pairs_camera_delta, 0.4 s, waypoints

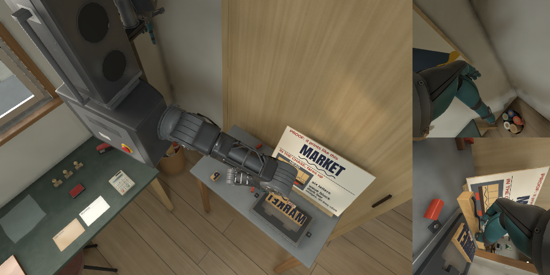R 313 255 1246, 63 73 25, 63 -68 37, 9, tips 15 30 124, 17 63 125, 7 45 63, -11 44 55. L -291 -517 1269, 8 53 84, 51 71 -49, 96, tips 15 12 123, 21 -106 124, 4 -106 125, -13 -107 122. Base. Camera 1300, -6 -53 -84

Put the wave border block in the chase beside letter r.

R: position x=+42 y=+87 z=-48 rotation rx=-0.7 ry=+1.9 rz=+1.2 grip=-9 thumb thumb_x=+2 thumb_y=+19 thumb_z=-6 index index_x=+2 index_y=-17 index_z=-7 middle middle_x=+0 middle_y=+0 middle_z=+0 ring ring_x=+0 ring_y=+0 ring_z=+0 | L: position x=+0 y=+0 z=+0 rotation rx=+0.0 ry=-0.1 rz=+0.0 | base forward=+0 left=+0 turn_left=+0.0
